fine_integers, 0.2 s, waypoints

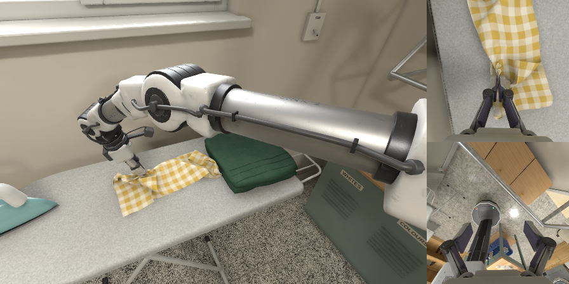R 563 -247 1330, 0 0 -100, 0 -100 0, 96. L 266 823 915, 20 -26 -94, -79 -61 0, 2. Camera -124 451 1461, 72 24 -64, 35 -94 4
56313,-24689,133023,31407,-1,-28,9600,26569,82344,91517,26563,-13048,4490,201

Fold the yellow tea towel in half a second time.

56401,-24663,132986,31416,0,-16,9600,27339,82921,90901,26821,-13044,4137,0
